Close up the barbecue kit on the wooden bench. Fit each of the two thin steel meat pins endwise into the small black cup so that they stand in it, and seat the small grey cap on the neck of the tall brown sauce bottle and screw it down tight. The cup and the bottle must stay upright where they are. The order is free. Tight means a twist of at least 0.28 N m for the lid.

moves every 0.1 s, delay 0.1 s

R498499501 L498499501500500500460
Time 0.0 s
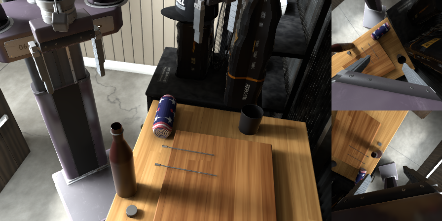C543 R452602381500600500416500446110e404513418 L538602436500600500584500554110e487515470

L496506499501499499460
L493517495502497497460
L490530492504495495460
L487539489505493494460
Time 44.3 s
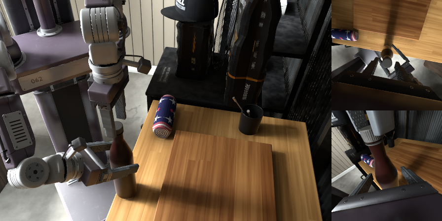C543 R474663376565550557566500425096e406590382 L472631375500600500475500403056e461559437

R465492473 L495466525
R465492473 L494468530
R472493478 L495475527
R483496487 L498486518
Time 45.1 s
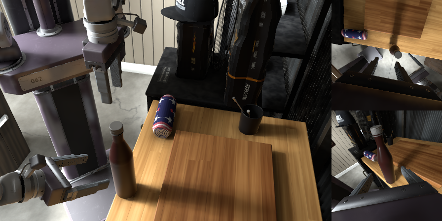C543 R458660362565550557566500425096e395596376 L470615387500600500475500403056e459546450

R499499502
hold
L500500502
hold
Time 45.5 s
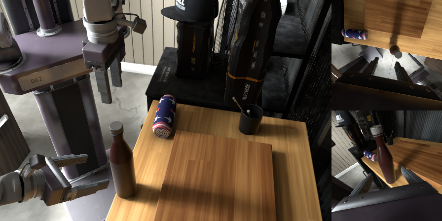C543 R457660362565550557566500425096e395595376 L470615387500600500475500403056e459546450

hold
hold
hold
hold
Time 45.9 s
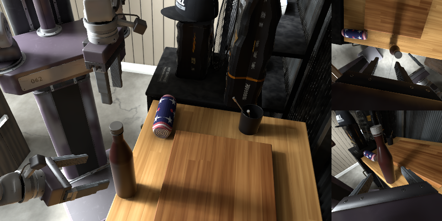C543 R458660362565550557566500425096e395595376 L470616387500600500475500403056e459546450

hold
hold
hold
hold
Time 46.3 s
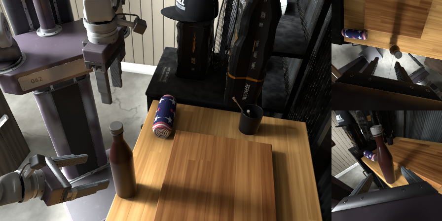C543 R458660362565550557566500425096e395595376 L470616387500600500475500403056e459546450

done
